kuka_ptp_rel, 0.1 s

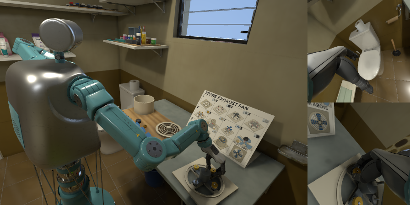R joints 15 59 -4 84 22 -90 88, 406 -640 43, 1 0 -100, -1 -100 0, 15, tips 13 32 124, 24 61 125, 5 62 124. L joints 28 112 -45 136 45 -48 86, 366 447 156, 0 0 -100, -91 -42 0, 96, tips 15 12 123, 21 -106 124, 4 -106 125. Torso joints 316. Base. Camera -194 -767 627, 69 59 -42, 66 -75 4

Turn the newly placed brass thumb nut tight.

R: PTP_REL {A1 0.72, A2 -0.31, A3 -0.33, A4 -0.51, A5 -0.39, A6 -0.64, A7 0.37}
R: GRIP(0.5)
L: PTP_REL {A1 0.03, A2 0.05, A3 -0.05, A4 0.03, A5 -0.03, A6 0.04, A7 0.04}
